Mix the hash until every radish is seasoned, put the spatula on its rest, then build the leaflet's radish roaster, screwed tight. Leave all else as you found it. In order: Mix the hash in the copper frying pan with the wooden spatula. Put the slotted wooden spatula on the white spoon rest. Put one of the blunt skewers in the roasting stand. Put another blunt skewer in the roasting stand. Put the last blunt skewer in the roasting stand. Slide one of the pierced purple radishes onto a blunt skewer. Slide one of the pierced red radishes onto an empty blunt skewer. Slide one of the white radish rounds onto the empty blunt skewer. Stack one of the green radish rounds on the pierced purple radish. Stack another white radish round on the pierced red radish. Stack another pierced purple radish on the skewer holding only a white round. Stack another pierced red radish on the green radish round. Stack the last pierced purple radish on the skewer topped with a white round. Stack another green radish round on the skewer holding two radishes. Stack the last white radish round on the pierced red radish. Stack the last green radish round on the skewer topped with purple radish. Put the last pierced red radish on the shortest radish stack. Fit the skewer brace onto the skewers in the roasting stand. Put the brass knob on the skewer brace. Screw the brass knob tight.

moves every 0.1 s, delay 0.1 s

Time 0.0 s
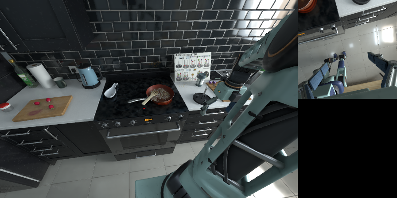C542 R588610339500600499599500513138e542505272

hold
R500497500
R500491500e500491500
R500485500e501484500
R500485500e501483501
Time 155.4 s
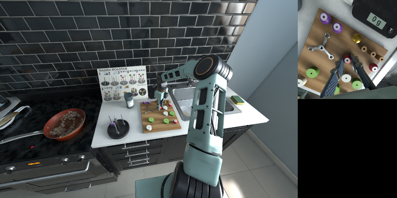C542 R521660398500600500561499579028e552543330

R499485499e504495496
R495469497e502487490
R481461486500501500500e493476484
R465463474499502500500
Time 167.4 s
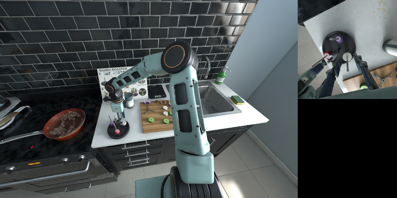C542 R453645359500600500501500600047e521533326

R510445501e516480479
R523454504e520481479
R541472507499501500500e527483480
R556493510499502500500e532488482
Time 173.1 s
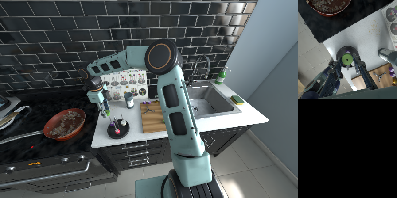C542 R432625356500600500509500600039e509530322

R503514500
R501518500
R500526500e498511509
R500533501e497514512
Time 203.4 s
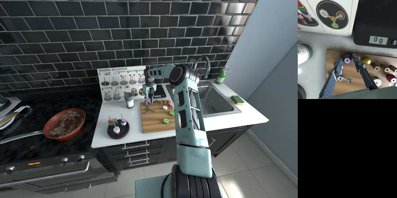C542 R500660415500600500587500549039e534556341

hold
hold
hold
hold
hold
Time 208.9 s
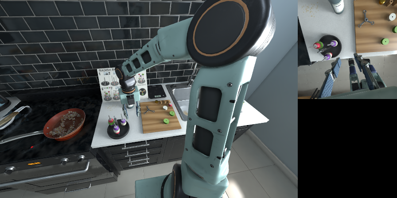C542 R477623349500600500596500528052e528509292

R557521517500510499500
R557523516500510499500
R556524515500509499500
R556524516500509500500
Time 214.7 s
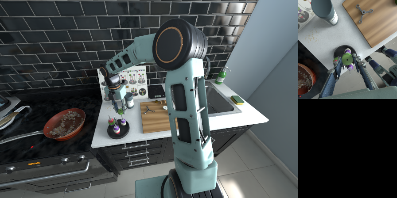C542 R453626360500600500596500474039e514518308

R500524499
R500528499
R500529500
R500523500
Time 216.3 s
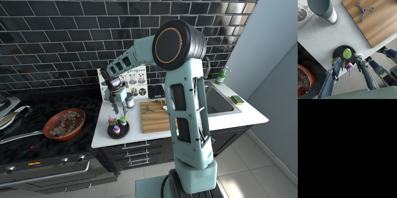C542 R454626359500600500597500474048e515517307

R556499529499493500500
R557505530499493500500
R555511528500495499500e524505509
R554517527500497499500
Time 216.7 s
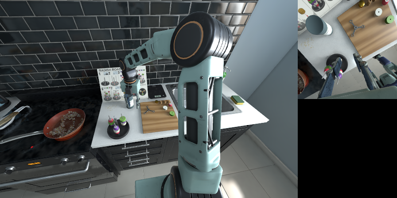C542 R476623370499600500599501484048e525516306

R554520527500497499500
R553520527501497500500
R552520527501497500500
R555520527500497499500
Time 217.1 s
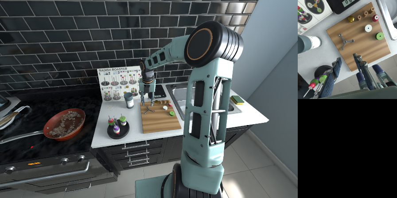C542 R499631381499600500599501489048e535520311

R553520527500497499500e525518516
R551520525501497499500
R547520523501497500500
R538520519501498500500
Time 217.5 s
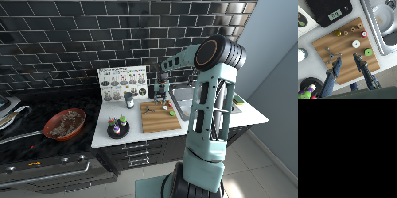C542 R522640392500600499600500493048e545528319

R524520513
R511518506
R503511501
R500503500
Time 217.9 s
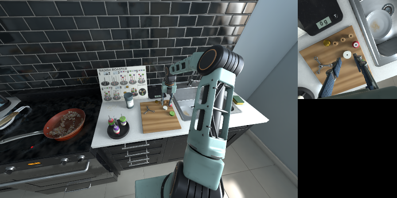C542 R534648398499600500600501495048e551535323

hold
hold
hold
R499507500
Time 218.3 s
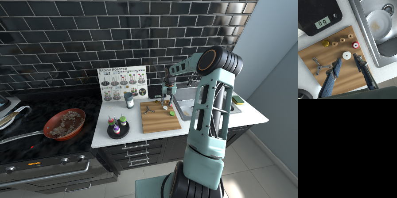C542 R534649398500600500600500495048e550535323

R499515501
R499519501
R499518501
R499515500
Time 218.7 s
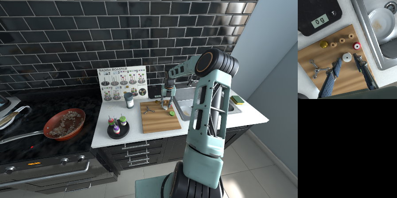C542 R534655398500600500600500495048e550537325

R500512500
R500507500
hold
hold
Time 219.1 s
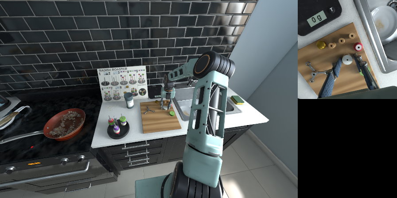C542 R533660398500600500600500495048e550540327

R500500500500500500484
hold
hold
hold
hold
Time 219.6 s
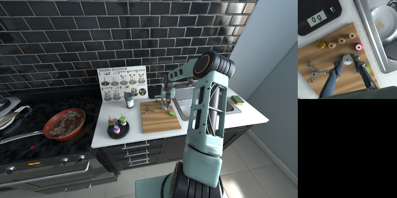C542 R533660398500600500600500495037e550540328

hold
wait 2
R500485499
R496470498500499500500
R478463491500496500500e493480486
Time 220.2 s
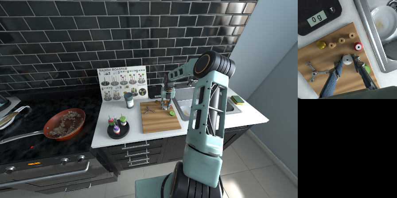C542 R533658398500600500600500495036e550538326

R458466484500493500500e486479485
R447470479499492499500e479479486
R443473477499492500500
R443475478499491500500
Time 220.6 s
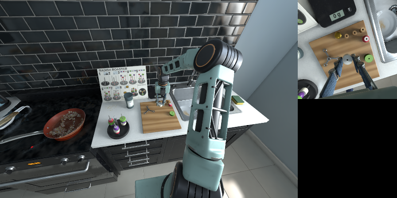C542 R518643393500600501600500504036e544529320

R444475478499491500500
R443475478499491501500
R444476478500492501500
R443476478500492500500e480494493
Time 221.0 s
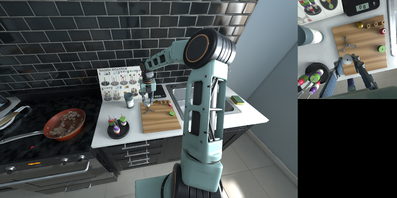C542 R494632383500600500599500517036e534523315

R443477477500491500500
R442484477499490500500
R440491477499489501500
R438498477500489501500
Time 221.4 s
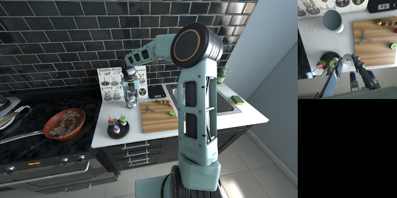C542 R469622374501600500595499530036e524521313

R440501476500489501500
R445502478500490500500e473512509
R452502481500491500500
R464502486500494501500
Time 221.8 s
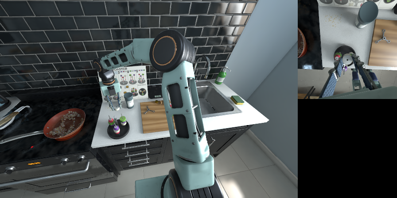C542 R443622364501600500589499545036e511525316

R477501491
R489500496
hold
hold
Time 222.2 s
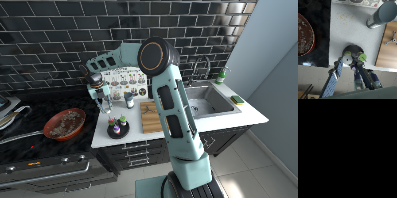C542 R432623360501600500587499550036e505528318

hold
hold
R503505494
R506509489
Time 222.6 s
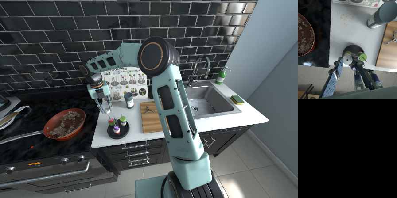C542 R431623360500600500587500550036e505528317

R506511490
R503511494
R501513498
R500514499
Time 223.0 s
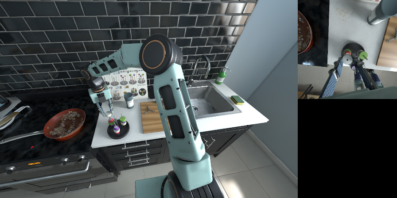C542 R433627356500600500587500550036e506526316

R501518500
R501520500
R500517500
R500512500500500500511
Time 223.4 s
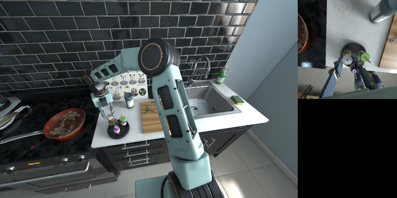C542 R434635356500600500587500550036e505529318

R500506500
hold
hold
hold
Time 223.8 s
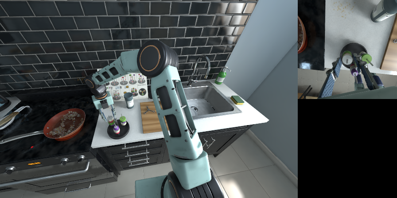C542 R434638356500600500587500550047e504530319

hold
R500485500
R502470500500500500505
R514464503e517486490
R530467507
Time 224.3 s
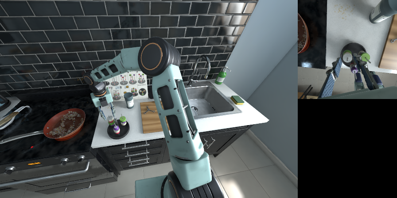C542 R434632356500600500587500550047e506527317

R547479512
R558491514500499500500
R563499516
R563500517
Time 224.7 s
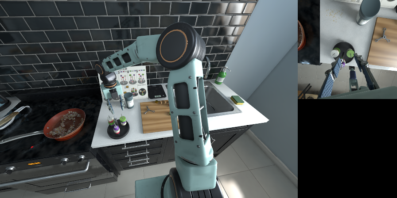C542 R452622360500600501586500550052e518519311

R564503516500499499500e531493490
R563507515
R561513516
R561518516
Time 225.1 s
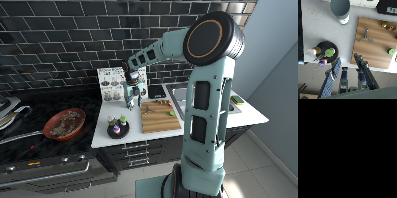C542 R480623367499600501586500551052e532516306

R560519515
R561519515500499499500
R560519515e527509505
R560520515
